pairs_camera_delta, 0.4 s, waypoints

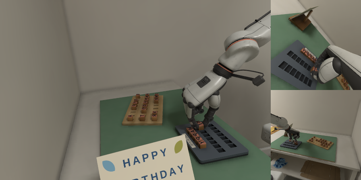R 236 122 715, 14 83 54, -97 22 -7, 3, tips 22 48 176, 23 82 177, 9 64 89, -14 61 79, -31 60 73. Base. Camera 431, -9 -94 -34

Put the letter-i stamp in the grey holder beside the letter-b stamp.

position x=+1 y=+2 z=+5 rotation rx=-9.9 ry=-0.4 rz=+4.3 grip=-3 thumb thumb_x=+3 thumb_y=+16 thumb_z=-5 index index_x=+2 index_y=-16 index_z=-6 middle middle_x=+0 middle_y=+0 middle_z=-1 ring ring_x=+0 ring_y=+0 ring_z=-1 little little_x=+1 little_y=+0 little_z=+0 | base forward=+0 left=+0 turn_left=+0.0
